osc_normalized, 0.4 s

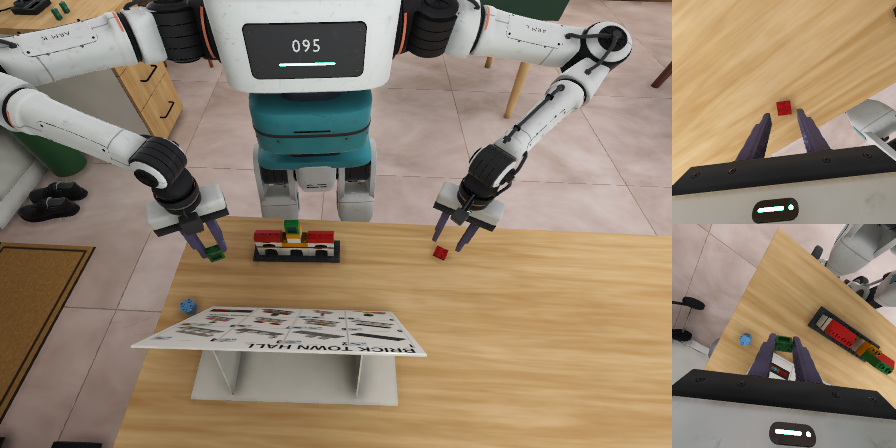R 343 -228 130, 0 0 -100, -34 94 0, 31. L 314 321 66, 0 0 -100, -53 -85 0, 48. Base. Camera 706 16 741, -56 4 -83, 6 100 1

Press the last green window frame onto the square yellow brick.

[-0.178, 0.432, 0.296, -0.004, 0.004, -0.294, 1.00, 0.000, 0.000, 0.000, 0.000, 0.000, 0.000, 0.25, 0.000, 0.000, 0.000]
